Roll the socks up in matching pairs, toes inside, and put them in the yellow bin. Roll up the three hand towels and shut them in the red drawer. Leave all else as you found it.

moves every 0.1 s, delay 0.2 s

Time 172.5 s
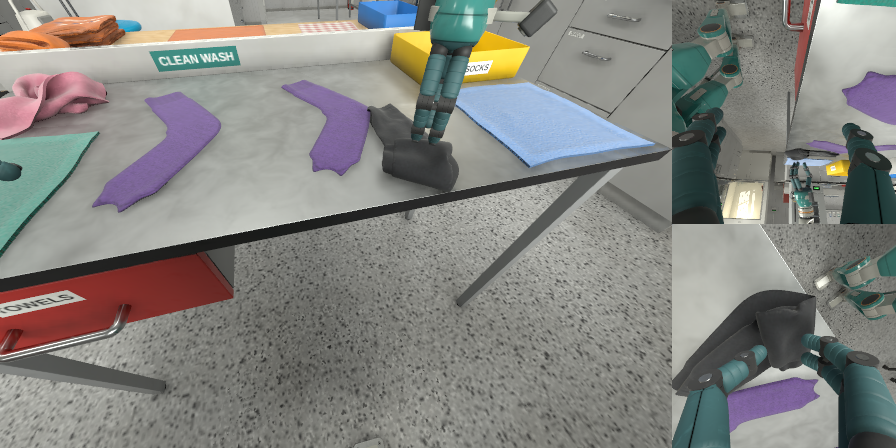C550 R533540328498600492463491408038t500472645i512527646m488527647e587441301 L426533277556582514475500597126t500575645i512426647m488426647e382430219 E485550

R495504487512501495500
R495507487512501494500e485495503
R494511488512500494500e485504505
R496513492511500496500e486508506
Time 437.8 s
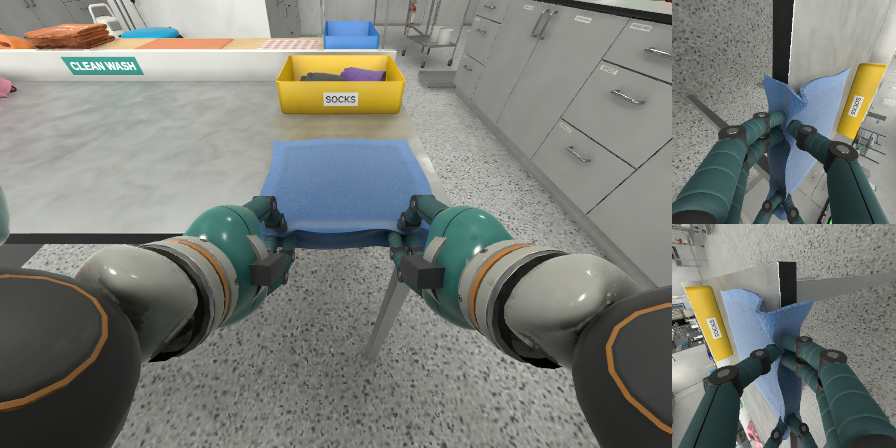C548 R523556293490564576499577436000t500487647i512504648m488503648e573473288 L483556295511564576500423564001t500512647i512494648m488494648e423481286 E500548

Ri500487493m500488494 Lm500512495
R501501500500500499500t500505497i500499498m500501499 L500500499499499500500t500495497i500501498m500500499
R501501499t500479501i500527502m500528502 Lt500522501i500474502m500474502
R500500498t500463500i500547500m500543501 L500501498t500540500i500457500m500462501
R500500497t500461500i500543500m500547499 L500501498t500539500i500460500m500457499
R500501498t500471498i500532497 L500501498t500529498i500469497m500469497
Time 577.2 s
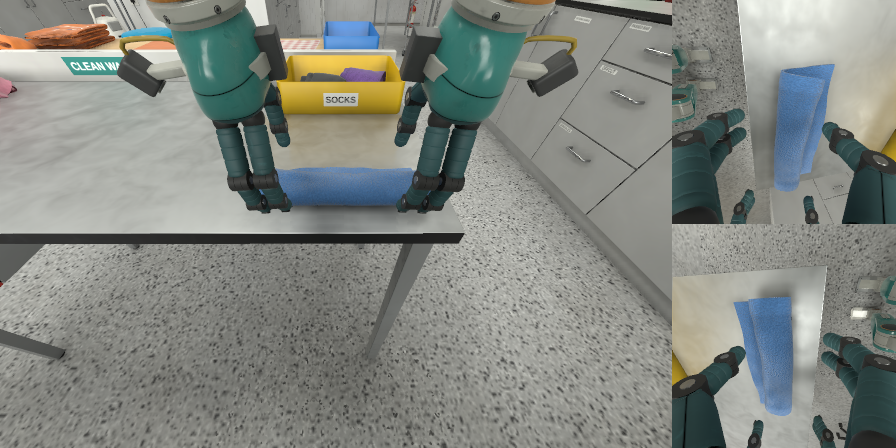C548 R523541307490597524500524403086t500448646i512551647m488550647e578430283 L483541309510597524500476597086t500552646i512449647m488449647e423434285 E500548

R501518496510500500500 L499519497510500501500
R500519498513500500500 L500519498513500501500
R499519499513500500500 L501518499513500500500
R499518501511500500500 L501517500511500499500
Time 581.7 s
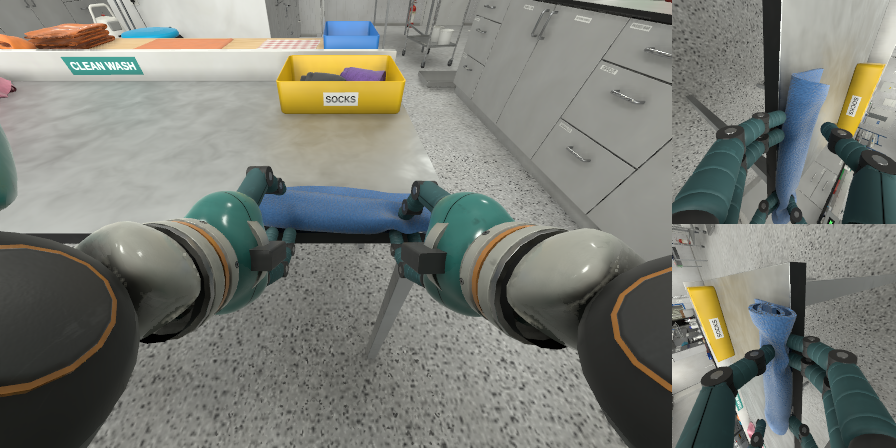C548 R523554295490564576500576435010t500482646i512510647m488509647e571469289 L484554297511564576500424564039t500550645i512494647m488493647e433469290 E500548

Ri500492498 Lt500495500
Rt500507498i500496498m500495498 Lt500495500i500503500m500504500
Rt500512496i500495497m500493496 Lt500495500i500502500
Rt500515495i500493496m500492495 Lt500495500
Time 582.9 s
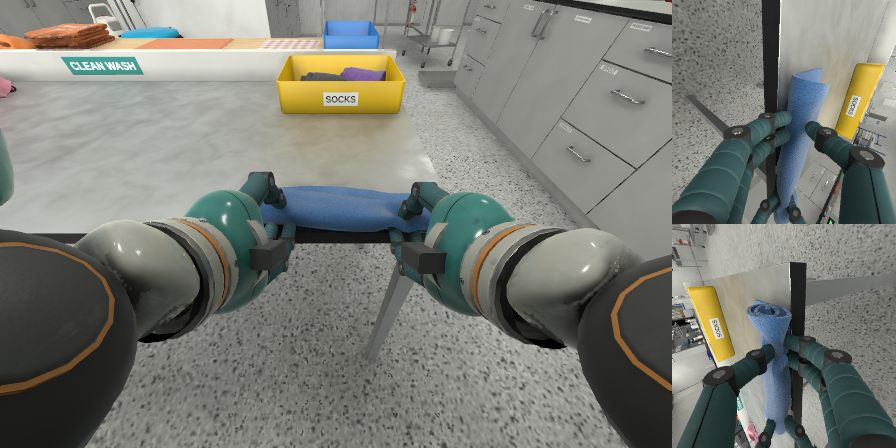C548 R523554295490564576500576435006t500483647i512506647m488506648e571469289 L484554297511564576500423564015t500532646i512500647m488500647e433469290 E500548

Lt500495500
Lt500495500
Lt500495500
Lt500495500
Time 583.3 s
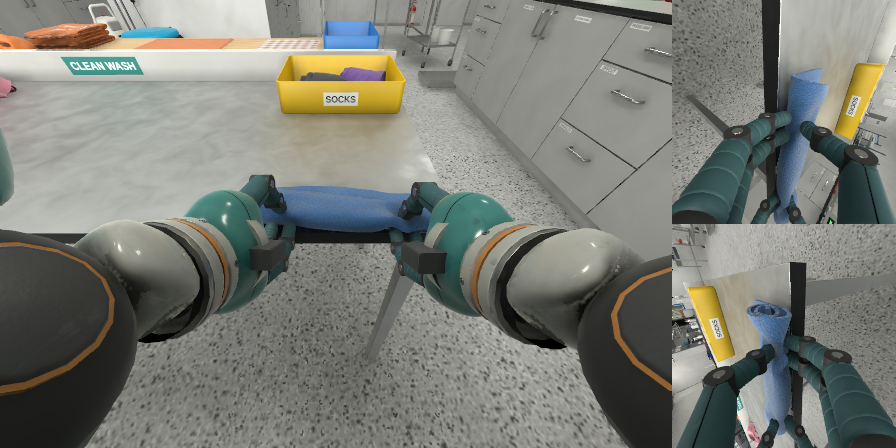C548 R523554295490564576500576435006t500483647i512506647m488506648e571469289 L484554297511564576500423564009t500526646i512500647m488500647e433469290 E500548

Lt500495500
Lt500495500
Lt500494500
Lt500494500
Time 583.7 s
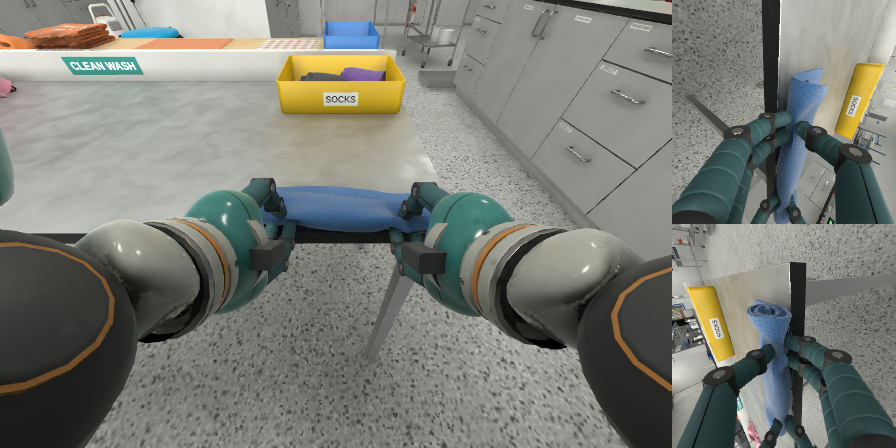C548 R523554295490564576500576435006t500483647i512506647m488506648e571469289 L484554297511564576500423564003t500520646i512500647m488500647e433469290 E500548

Lt500494500
Lt500493500
Lt500495499i500489500m500489499
L500498501t500504499i500478499m500478499
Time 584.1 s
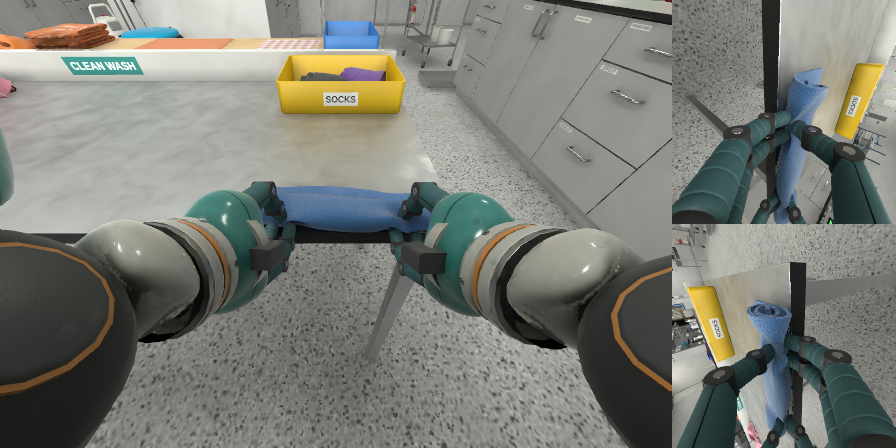C548 R523554295490564576500576435006t500483647i512506647m488506648e571469289 L484554297511564576500423564000t500516647i512499647m488499647e433469290 E500548

L500495501t500516498i500467497m500471497
L500493501t500518499i500477499m500476499
L500492502t500512499i500488500m500488500
L500494502499500500500t500504500i500498501m500497501
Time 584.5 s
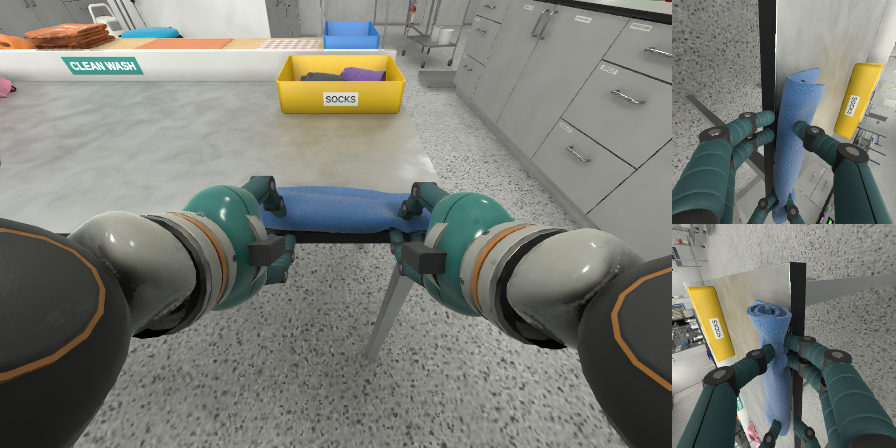C548 R523554295490564576500576435006t500483647i512506647m488506648e571469289 L484552297511564576500424564029t500523646i512476646m488477646e433468290 E500548

L500498501498500500500i500501501m500501501
L500500501497500500500
L500500502497500500500
L500499502497500500500m500501500
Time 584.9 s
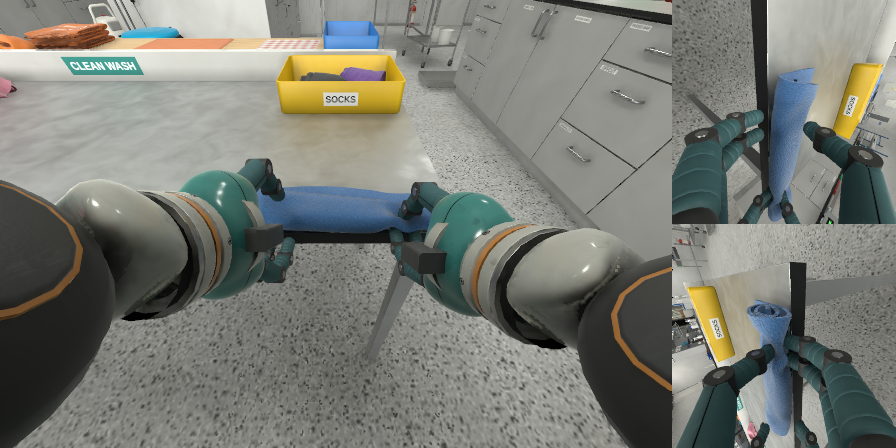C548 R523554295490564576500576435006t500483647i512506647m488506648e571469289 L483551297511566575500425566043t500530645i512470646m488470646e432466290 E500548

L500500502497500500500
L500501502497500500500
L500501502497500500500
L500500501497500500500
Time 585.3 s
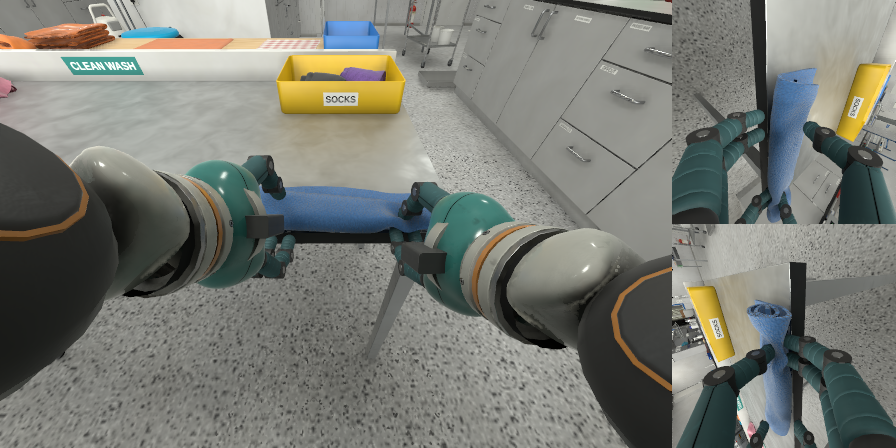C548 R523554295490564576500576435006t500483647i512506647m488506648e571469289 L484550298511568572500427569042t500530645i512471646m488471647e430463290 E500548

L500500501498500500500
hold
hold
hold
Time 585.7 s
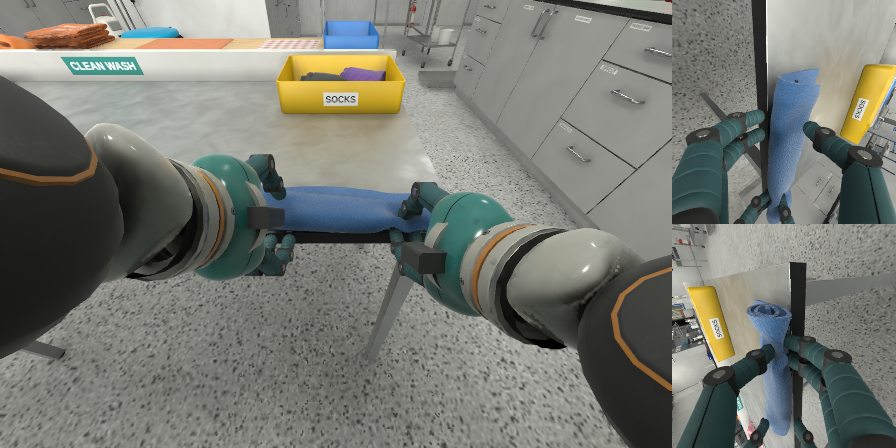C548 R523554295490564576500576435006t500483647i512506647m488506648e571469289 L483551299510571569500430572042t500530645i512471646m488471647e429462290 E500548

L500501501498500500500
L500502502496500500500
L500503503495500500500
L500505502496500500500
L500509501497500500500
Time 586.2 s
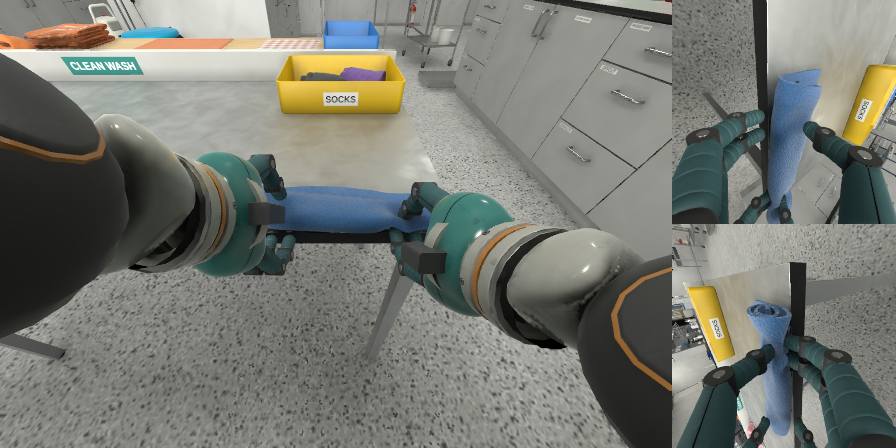C548 R523554295490564576500576435006t500483647i512506647m488506648e571469289 L484551299511573567500432574042t500530645i512471646m488471647e428460290 E500548

L500512499499500500500
L500509497503500500500
L500504494505500500500
L500502492506500500500
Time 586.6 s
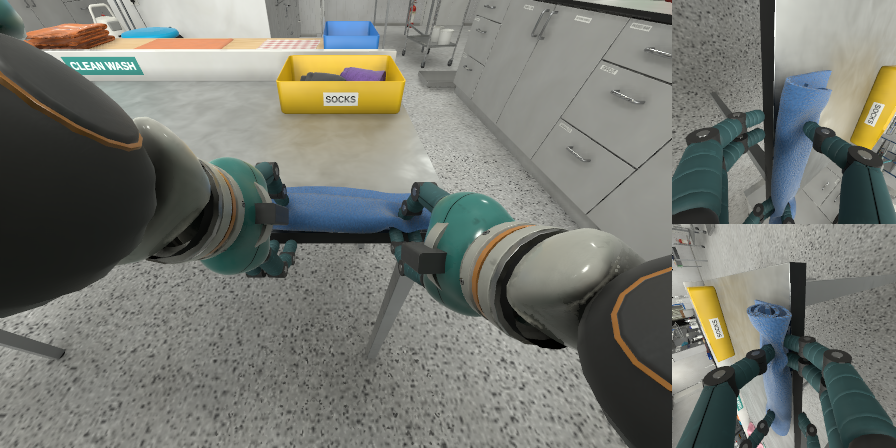C548 R523554295490564576500576435006t500483647i512506647m488506648e571469289 L484555300510576564500436577042t500530645i512471646m488471647e428462290 E500548

L500502493506500500500
L500502493506500500500
L500502493506500500500
Lt500499500
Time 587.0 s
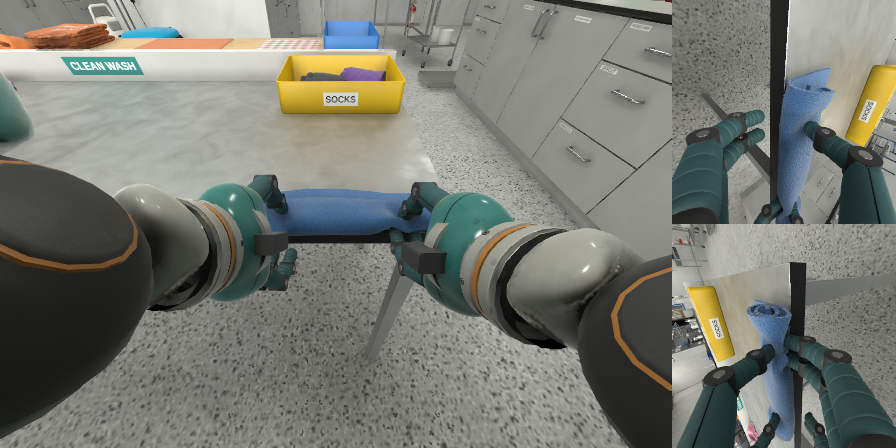C548 R523554295490564576500576435006t500483647i512506647m488506648e571469289 L484556297510570570500429571043t500531645i512471646m488471647e430468290 E500548

hold
hold
Lt500498500
Lt500495500i500504500m500504500
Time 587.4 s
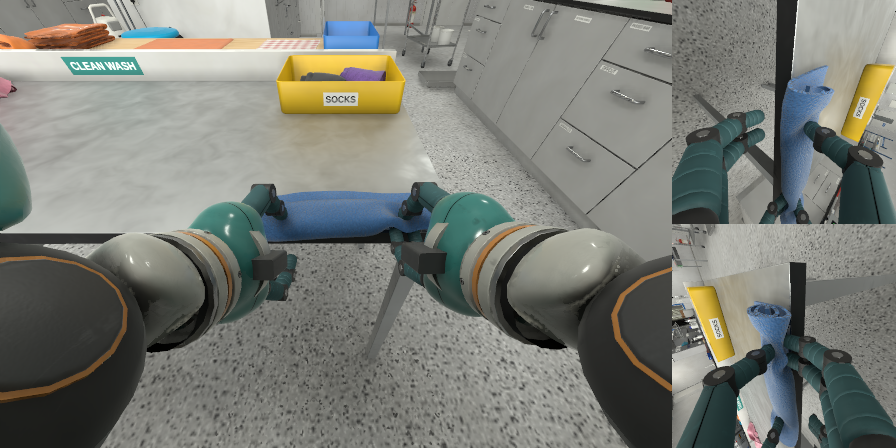C548 R523554295490564576500576435006t500483647i512506647m488506648e571469289 L484556295511567574500426567043t500531646i512471646m488471647e432471290 E500548

L500499501501500500500i500505500m500505500
L500498502502500500500t500495500
L500498502502500500500t500494500i500505500m500505500
L500499502502500500500t500494500i500505500m500505500
L500498501t500494500m500505500
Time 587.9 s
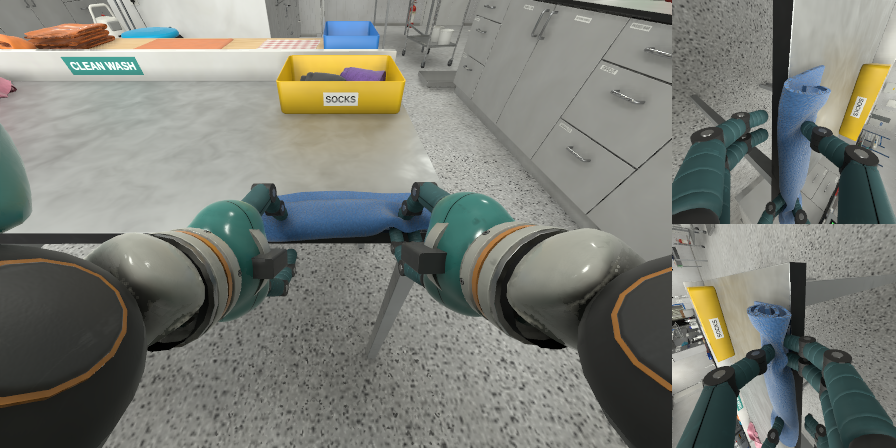C548 R523554295490564576500576435006t500483647i512506647m488506648e571469289 L484556296511565575500425566035t500527646i512475646m488475646e433471290 E500548

L499498501t500494499i500505500m500505500
L500498501t500494499i500504500m500505500
L500498501t500494499i500504500m500505500
Lt500495500i500505500m500505500
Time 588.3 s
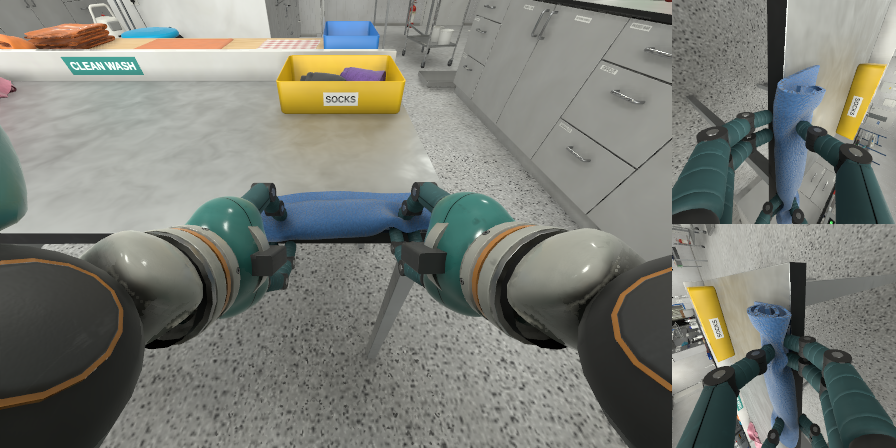C548 R523554295490564576500576435006t500483647i512506647m488506648e571469289 L483555296511564576500424564024t500521646i512480646m488481646e433471290 E500548

L500498501t500495500m500505500
Lt500495500i500505500m500505500
L500498500t500494499i500505500m500505500
Lt500493499i500505500m500506500
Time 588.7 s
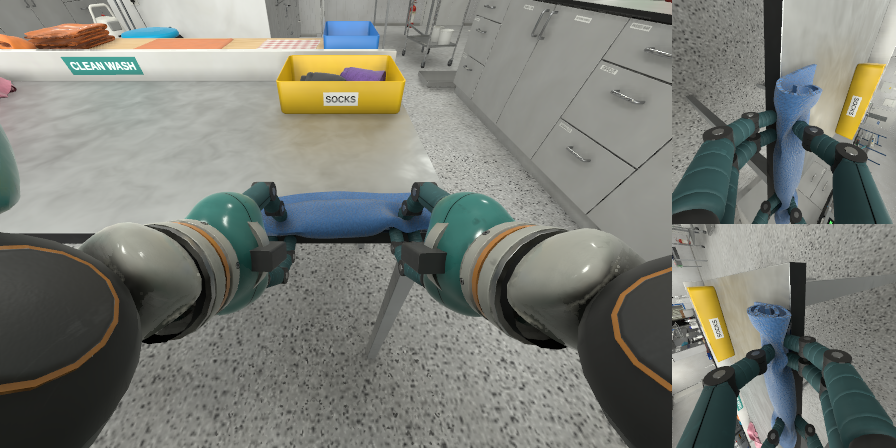C548 R523554295490564576500576435006t500483647i512506647m488506648e571469289 L484554297511564576500424564016t500518646i512484647m488485647e432470290 E500548

L500499501t500493499i500505500m500506500
Lt500498499i500506499m500507499
Li500506500m500508499
L500500500i500507500m500508499
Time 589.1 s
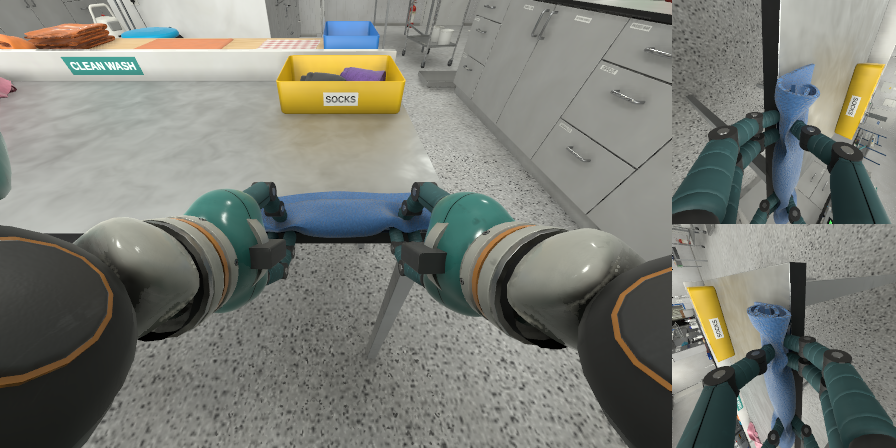C548 R523554295490564576500576435006t500483647i512506647m488506648e571469289 L484553297511564576500424564010t500515647i512488647m488489648e432470290 E500548

Lm500508499
Li500508499m500508499
Li500504498m500504498
Lt500491497i500506497m500506497
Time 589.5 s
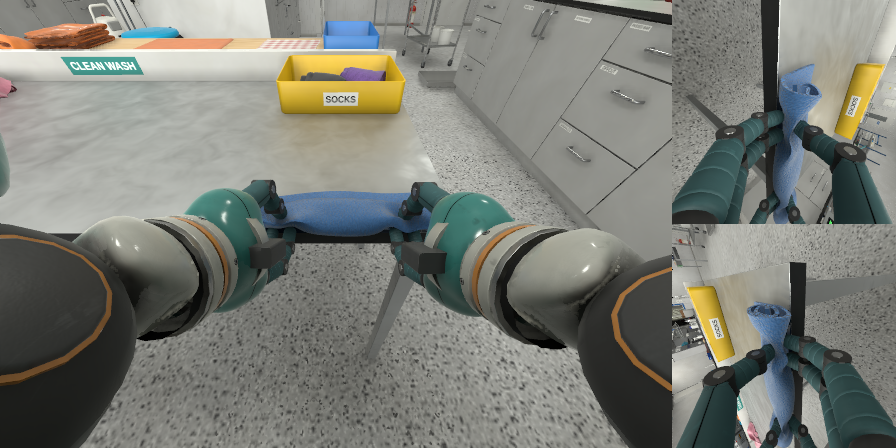C548 R523554295490564576500576435006t500483647i512506647m488506648e571469289 L484553297511564576500424565009t500519647i512492648m488493648e432469290 E500548

Lt500487496i500507497m500508496
Lt500486495i500508496m500509496
hold
R500498501498500500500 L500499501498500500500
R500495502494500500500 L500495501494500500500
R500491504489500500500 L500492502489500500500e491474500
R500489505485500500500 L500490504485500500500
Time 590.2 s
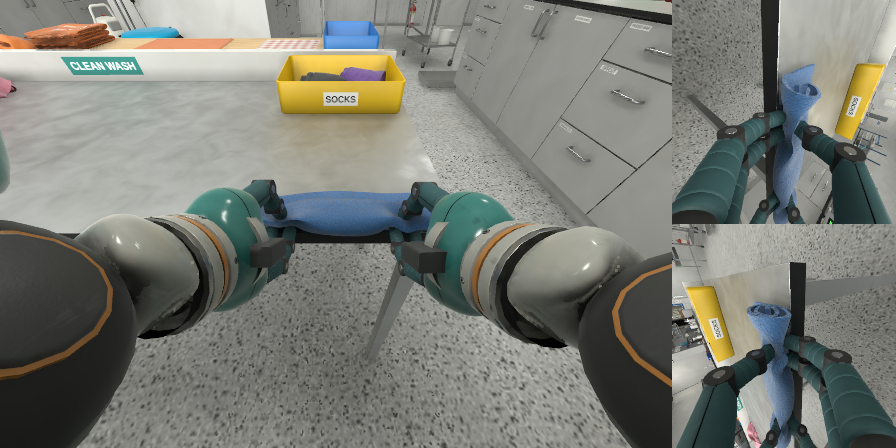C548 R523554295490565576500576435006t500483647i512506647m488506648e572469289 L484553297511564576500424565007t500518647i512494647m488494648e432469290 E500548

R500489505483500500500 L501489505483500500500i500508497
R500491505482499500500e512461494 L500491505482500500500t500488496
R500493506481499500500 L500492505481500500500
R501493507481500500500 L500493506481500500500
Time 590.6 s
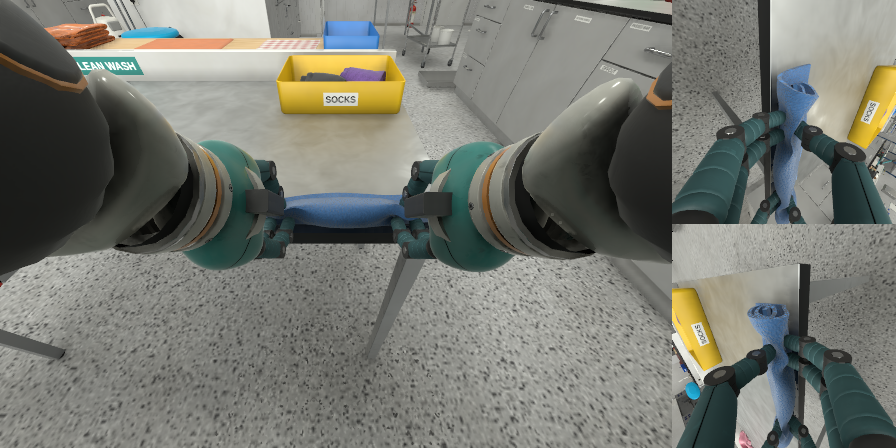C548 R523550296491579561500561421006t500484647i512507647m488507648e578455288 L483550298510579561500439579006t500517646i512494647m488494648e426456289 E500548

R500495506481500500500 L500494506482500500500
R500496506481500500500 L500495506482500500500
R501496507481500500500 L500496507481500500500
R501496507482500500500 L500496508481500500500
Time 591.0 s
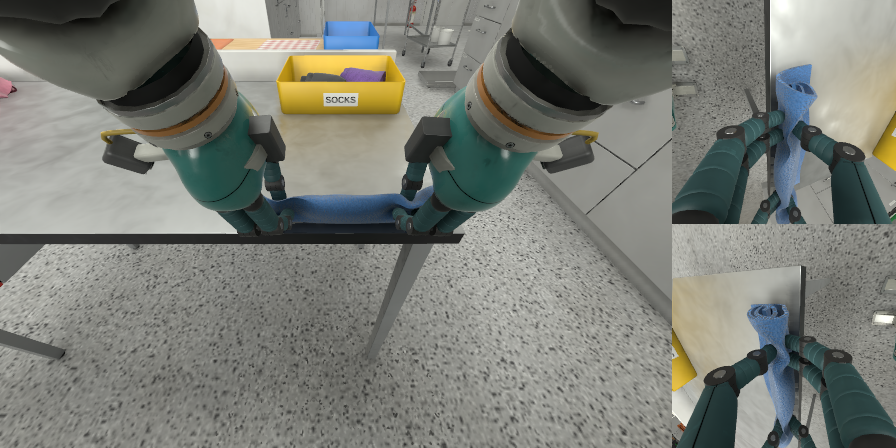C548 R523547298490592537500537407005t500484646i512507647m488507648e581441285 L483547300510592537500463593006t500516646i512493648m488494648e422443287 E500548

R500497507482501500500e501498499 L500497508482499499500
R500498506481501500500e509512502 L500498507482499499500
R501499506480501500500 L501498507482499500500
R500498506481501500500 L501498507481499500500e499518504
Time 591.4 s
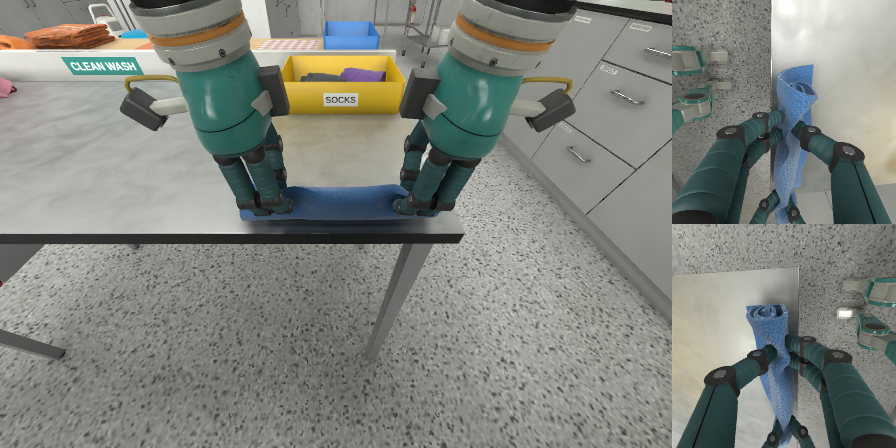C548 R523546301490599512499512401005t500485646i512507647m488507648e579434284 L483546303510599511499489599005t500516646i512493648m488494648e423438286 E500548

R500498506481501501500 L500498508482499499500
R500499506481501501500 L500499508482499499500
R500501507481501501500 L500501508481499500500
R500501509482502501500 L500501509482499499500
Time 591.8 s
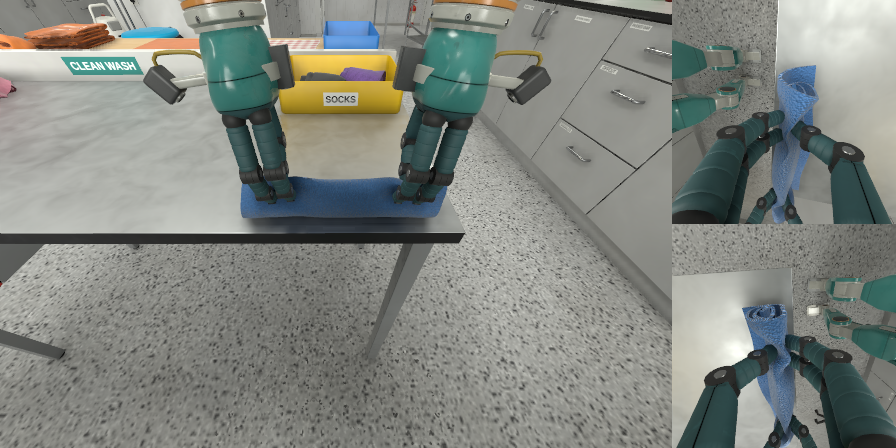C548 R523544304490598484497484401005t500485646i512507647m488508648e582443285 L484544306511598484497516599005t500515646i512493648m488494648e422445287 E500548

R500503509482502501500 L500503510482498499500
R500504509482502501500e478529506 L500504510482498499500
R500506510482502501500 L500506511483498499500
R501506511484502501500 L499507512484498499500
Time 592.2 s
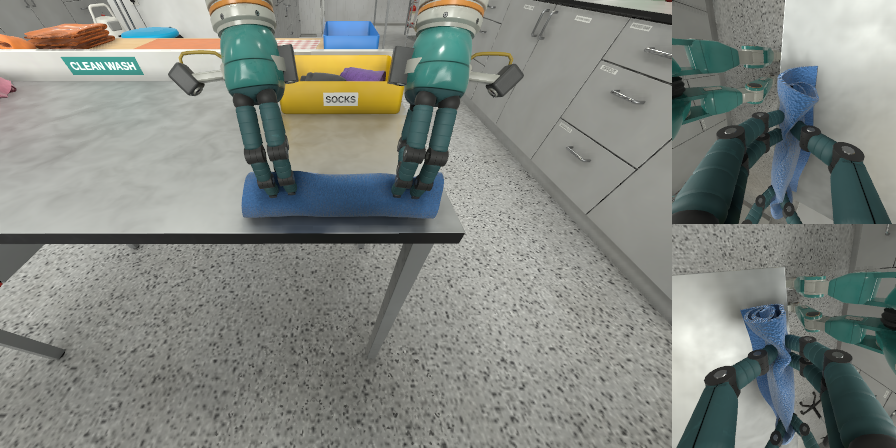C548 R523545307488591461495461408005t500486646i512507647m488508648e578456288 L484545309512591461496539592005t500515646i512493648m488494648e427458289 E500548

R501507510487502501500 L500508511487498499500
R501506508491502500500 L500507509491499500500
R500505504494501500500 L499504505494499500500
hold
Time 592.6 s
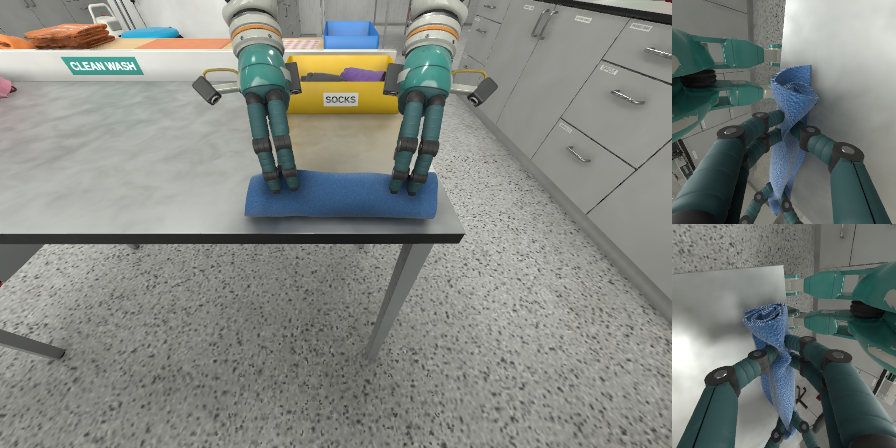C548 R523547311484577438494437423004t500486646i512507647m488508648e566470289 L484547313515577438494563577004t500515646i512493648m488494648e440473290 E500548

hold
hold
hold
hold
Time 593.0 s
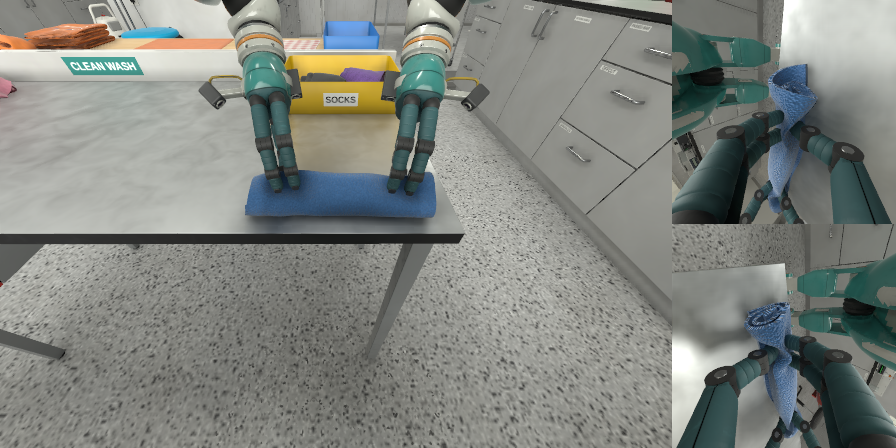C548 R523548313484574435494433426004t500486646i512507647m488508648e561475289 L484548314516574434494567574004t500515646i512493648m488494648e446478289 E500548

R501501502505500499500t500509497i500492497m500490496e512495501 L500502502505501501500t500492497i500509496m500509496
R502502504509499499500t500502498i500500498m500498497 L499502504510501501500t500498498i500501497m500501497
R501501504511499500500t500492500i500513500m500512499 L499501504511501501500t500509500i500487499m500487499e479477504
R500501503512499499500t500485499i500521499m500520498 L499501503511501501500t500515500i500480499m500479499e482478503
R500500504512499499500t500485500i500521500m500521499 L500500503511501501500t500515500i500479499m500478499
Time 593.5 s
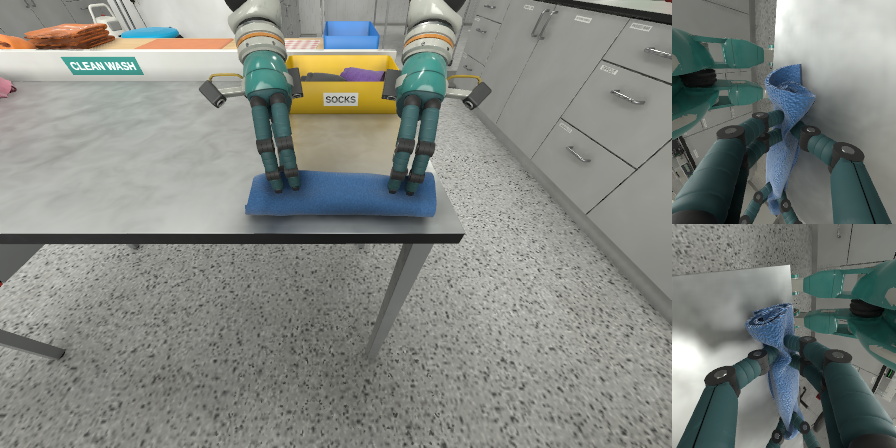C548 R523549313485578440493438422005t500485646i512507647m488508648e565473289 L483549315515579440494561579005t500515646i512492648m488493648e442474290 E500548

R500499504511498499500i500516499m500514499 L500499503511501500500m500485499
R500499504511498499500t500496500i500506500m500506500 L500499503511501500500t500503500i500494500m500494500
R500499504511499500500 L500499503511501500500
R500499504511499500500i500499500e509483498 L501499504512501501500
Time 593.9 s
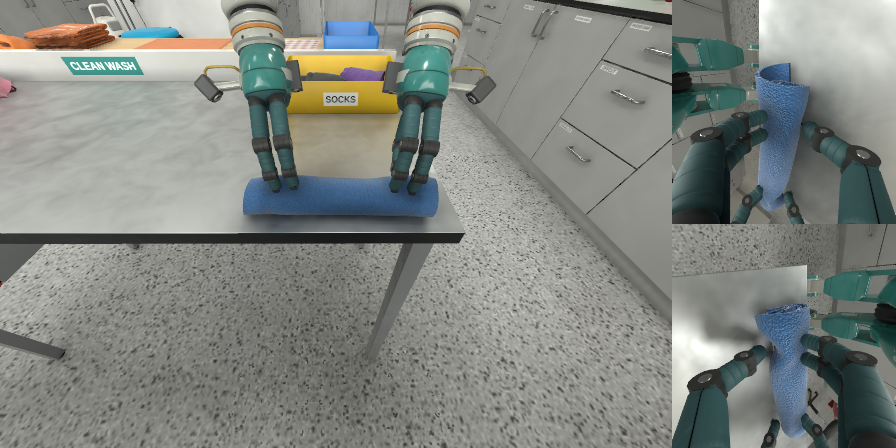C548 R523549315487587452494451413037t500472645i512526647m488526647e572466289 L483549317513587452495549587038t500529646i512474647m488474647e435466291 E500548

R500500504511499499500 L500499504511501501500i500501500
R499498505512499499500 L500498504511501500500e493483499
R500499504511499500500 L500499503511501500500
R500498504511499500500 L500498504511501500500
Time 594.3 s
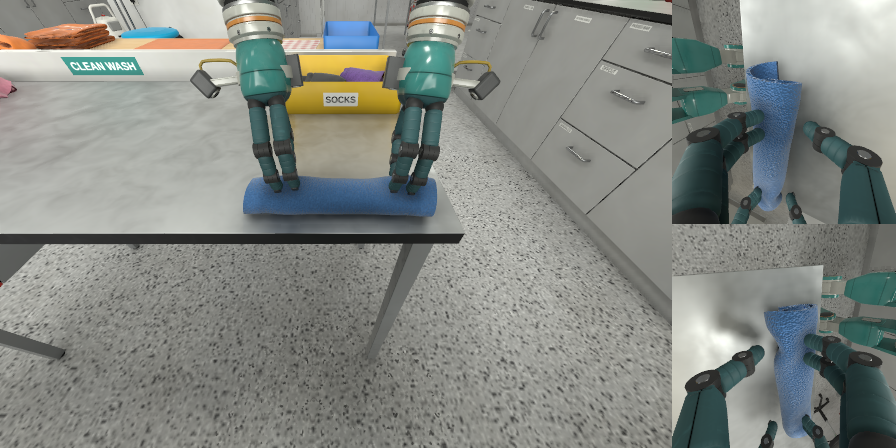C548 R523549317489594469496468405043t500470645i512530646m488529647e576459289 L483549319511594469496532595043t500530646i512470647m488471647e430459290 E500548

R500498504511499500500 L500498504511502500500
R499498504511498500500 L500498503510502501500
R500498503509498499500 L500498502509501501500
R500499502505499499500 L501499502506501500500
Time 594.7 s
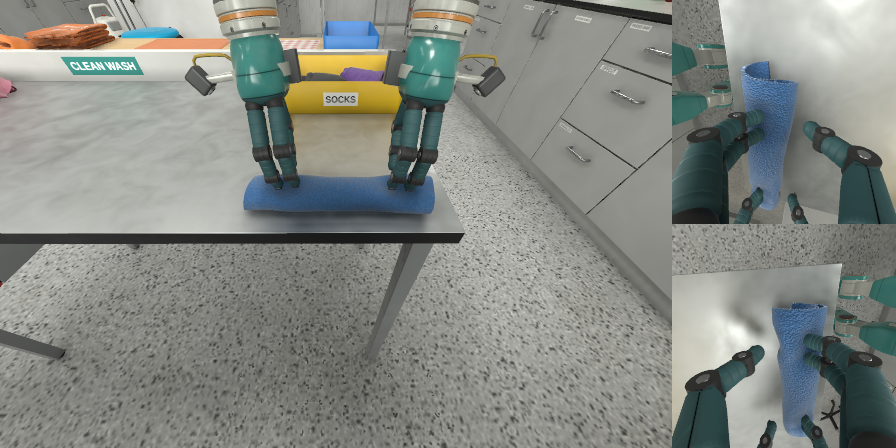C548 R523548319489598483497482402043t500470645i512530646m488529647e579453288 L483548321511598483498518598042t500530646i512471647m488471647e427452289 E500548

R500500502502499500500 L500500502
L500501502
hold
hold
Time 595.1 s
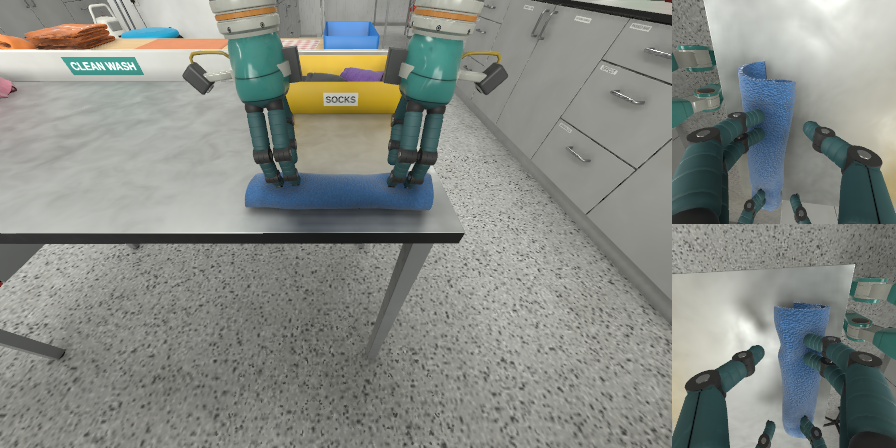C548 R523548320490599493499493400043t500470645i512530646m488529647e580451287 L484548322510599493500507600042t500530646i512471647m488471647e427449289 E500548

hold
R500496500 L500496500
R500492500501500500500e500490499 L500492499501500500500
R500487500503500500500 L500486499503500500500e498484497
R500483499504500500500 L499483498504500500500e498480496
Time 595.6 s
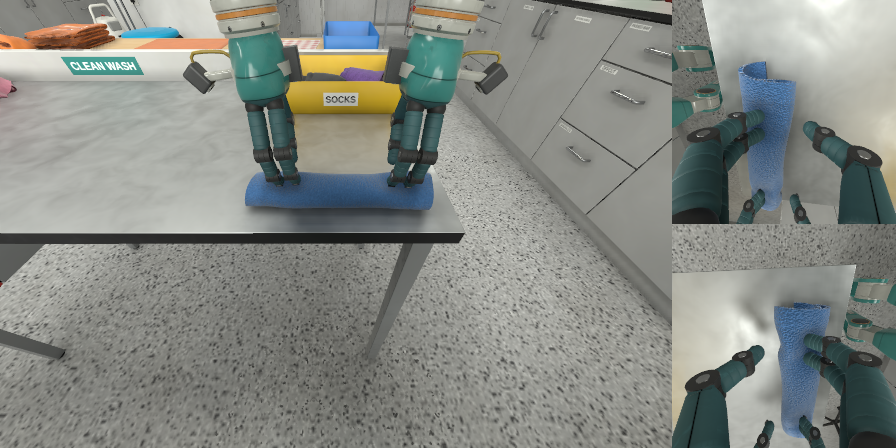C548 R523547320490599493500493400043t500470645i512530646m488529647e580450287 L484547322510599493500507600042t500530646i512471647m488471647e427449289 E500548

R500481497508500500500 L500482497508500500500
R500483496511500500500 L500484496511500501500
R500482495512500500500 L500482494512500500500
R500483494512500500500 L500483493512500500500
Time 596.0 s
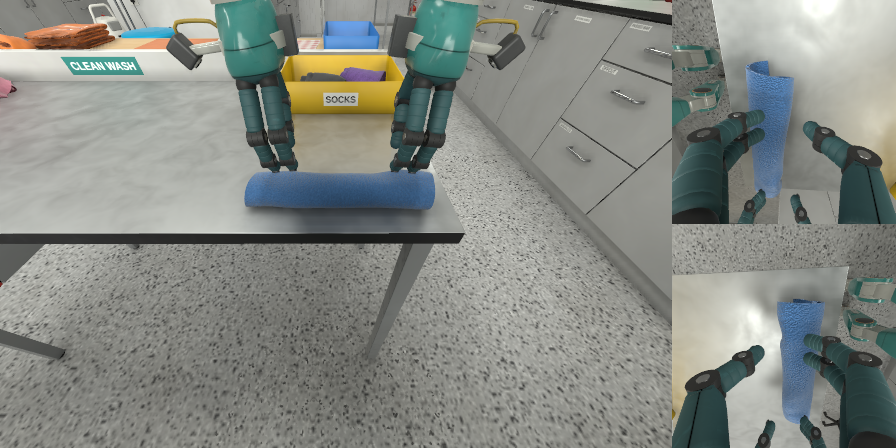C548 R523540320490599501500501400043t500470645i512529646m488529647e582443285 L483541322510599501500499600042t500530646i512471647m488471647e425441287 E500548

R500486494510500499500 L500486494510500500500
R500490495507500500500 L500490495507500500500
R500495498504500500500 L500495497
hold
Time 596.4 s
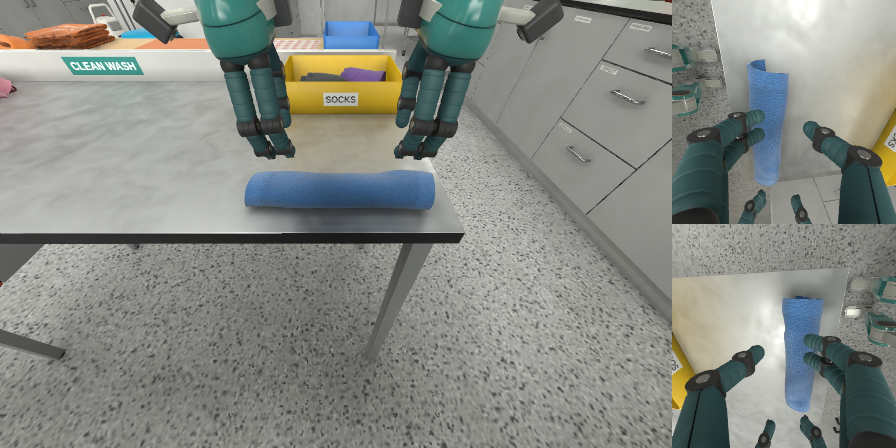C548 R523534318490598516500516401043t500470645i512529646m488529647e583432282 L484534320510598517500483599042t500530646i512471647m488471647e425430284 E500548

hold
hold
B500501500
B500502500
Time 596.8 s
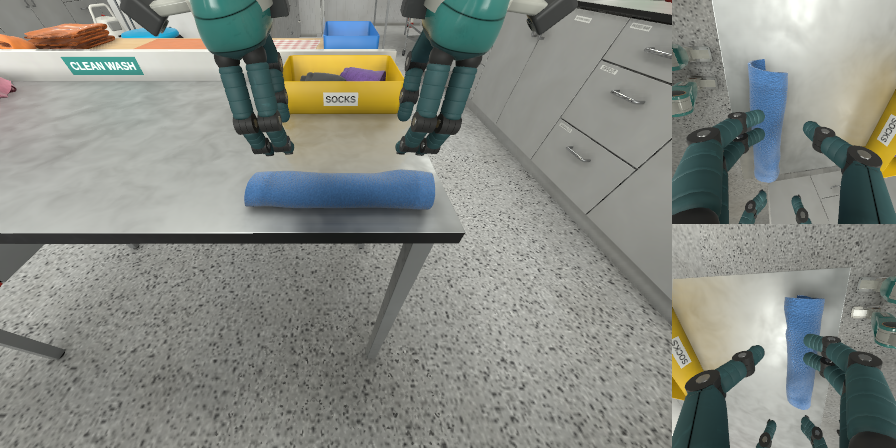C548 R523532317490597521500521402043t500470645i512529646m488529647e584431281 L484532319510597521500479598042t500530646i512471647m488471647e425428283 E500548

B500504500
B500505500
B500507500
B500508500
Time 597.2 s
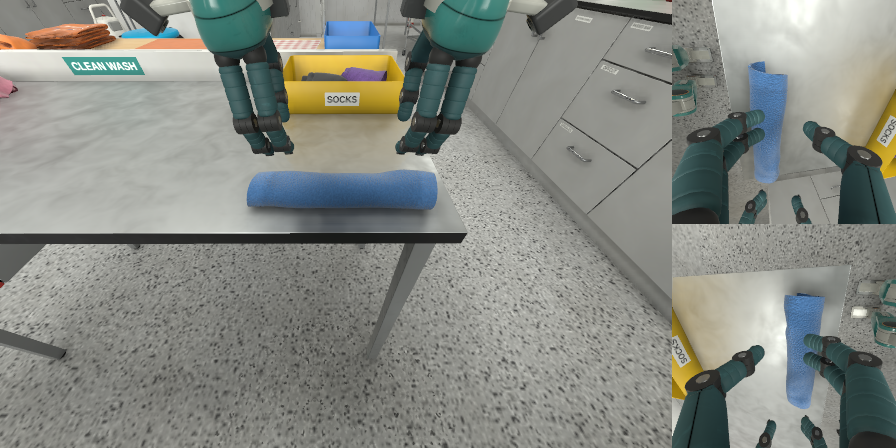C548 R523532317490597521500521402043t500470645i512529646m488529647e584431281 L484532319510597521500479598042t500530646i512471647m488471647e425428283 E500548

B500510500
B500511500
B500513500
B500514500
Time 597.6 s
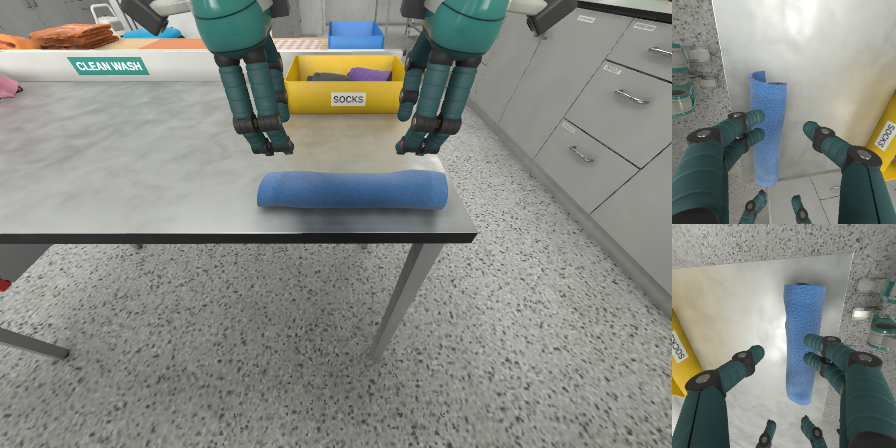C548 R523532317490597521500521402043t500470645i512529646m488529647e584431281 L484532319510597521500479598042t500530646i512471647m488471647e425428283 E500548

B500515500
B500517500
B500518500
B500519500
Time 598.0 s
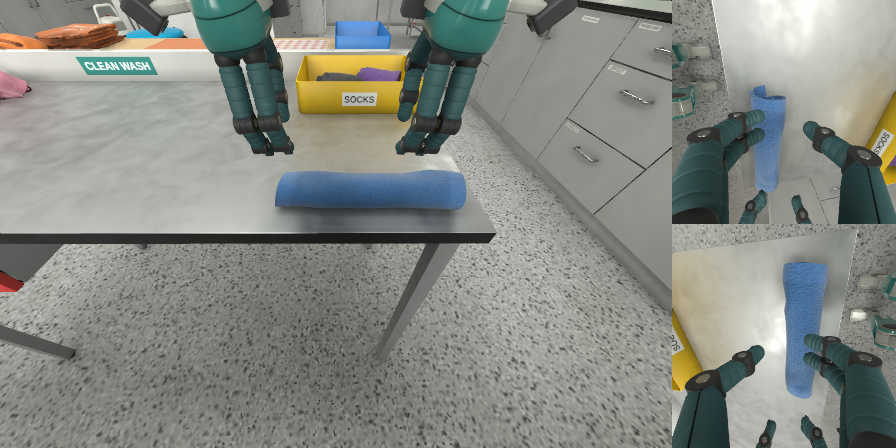C548 R523532317490597521500521402043t500470645i512529646m488529647e584431281 L484532319510597521500479598042t500530646i512471647m488471647e425428283 E500548

B500521500
B500522500
B500523500
B500525500
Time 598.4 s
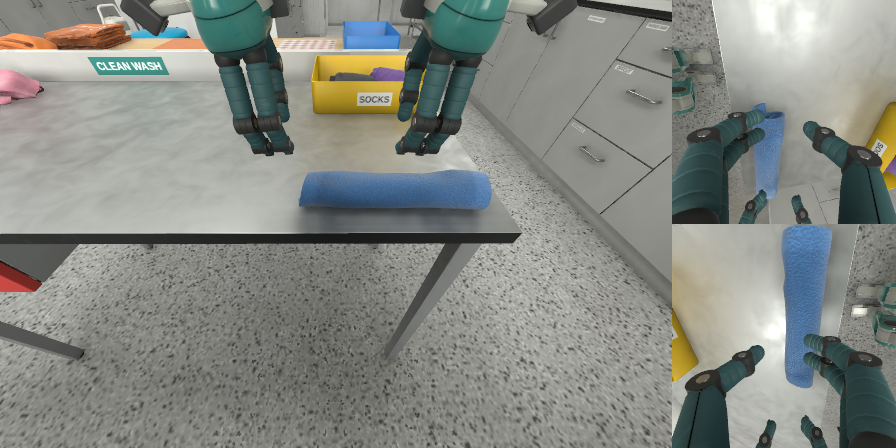C548 R523532317490597521500521402043t500470645i512529646m488529647e585431281 L484532319510597521500479598042t500530646i512471647m488471647e426428283 E500548

B500526500
B500527500
B500528500
B500530500
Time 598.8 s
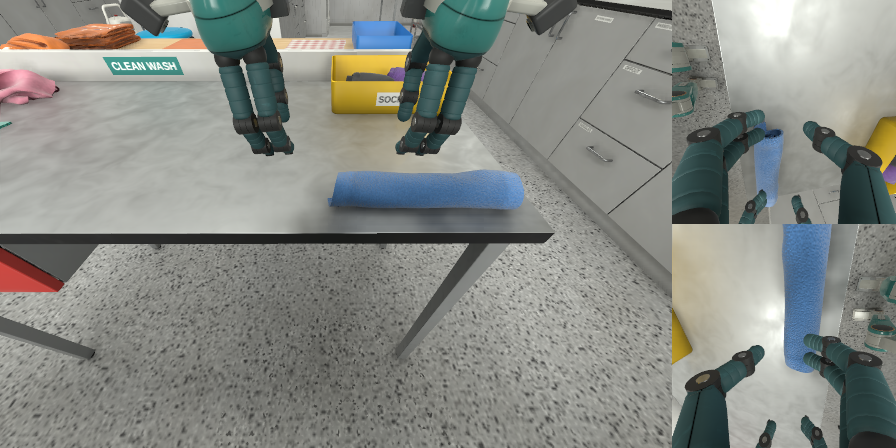C548 R523532317490597521500521402043t500470645i512529646m488529647e585431281 L484532319510597521500479598042t500530646i512471647m488471647e426428283 E500548

B500530500
B500531500
B500532500
B500534500
